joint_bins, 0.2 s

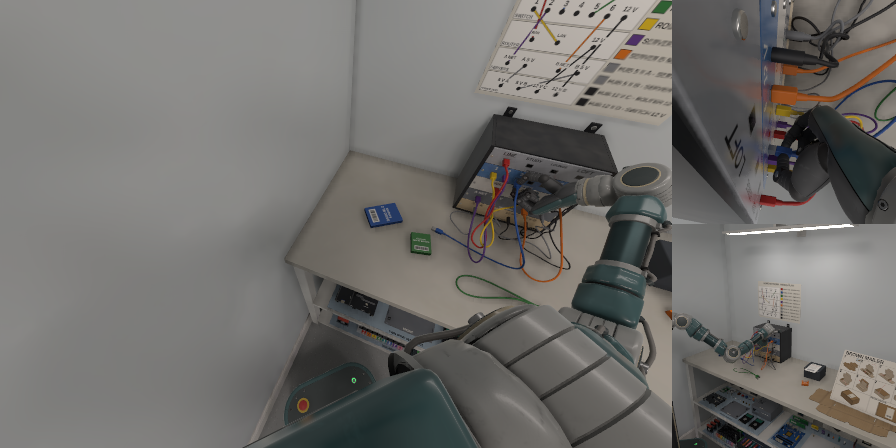R joints -13 48 62 76 78 -94 124, 362 -643 172, 95 26 -15, -17 6 -98, 0, tips 17 35 106, 19 55 109, 7 45 63, -10 43 55, -22 42 51. Torso joints 722. Base. Camera 117 -33 633, 54 -21 -82, -37 -93 0

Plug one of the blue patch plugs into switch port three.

129 129 128 126 128 128 127 0 129 130 127 129 126 127 128 128 128 128 128 128 128 128 128 128 128 128 128
